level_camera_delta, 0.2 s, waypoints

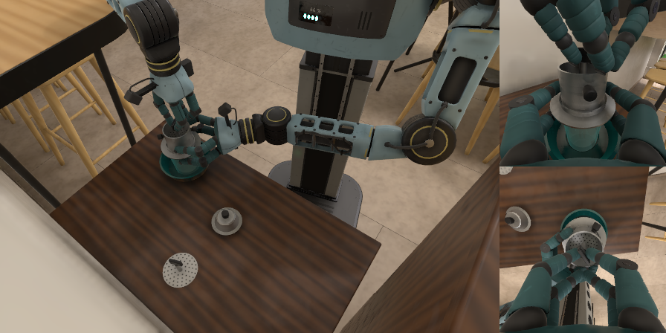R -171 496 502, 0 100 0, -71 0 70, 5, tips 18 -9 130, 19 12 130, -19 7 130, -19 -5 130. L -181 560 492, -99 7 -13, -13 0 99, 52, tips 19 34 130, 19 -34 131, -19 -38 131, -19 38 131. Base. Camera 654, -4 80 60, 100 5 0

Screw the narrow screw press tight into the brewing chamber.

R505500489500580500495t500514493i500479489m500480490r500517490 L500500500500500500485t500474493i500543482m500547482r500453482 B500500500
